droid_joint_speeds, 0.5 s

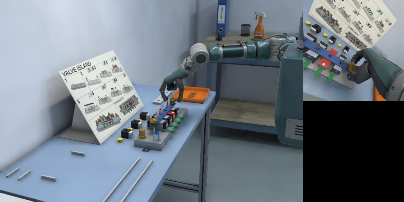R joints 75 76 -79 104 69 -52 28, 558 -341 95, 1 1 -100, 100 10 1, 41, tips 15 19 124, 24 75 125, 7 76 125, -10 40 64, -21 39 58. Torso joints 632. Base. Camera 51 859 556, 42 -84 -34, -89 -45 -1

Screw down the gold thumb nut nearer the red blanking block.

[0.01, -0.11, 0.01, -0.09, -0.02, -0.03, 0.01, 0.57, 0.000, 0.000, 0.000, 0.000, 0.000, 0.000, 0.000, 0.000, 0.000, 0.000, 0.000, 0.000, 0.000, 0.000, 0.000, 0.000, 0.000, 0.000, 0.000]
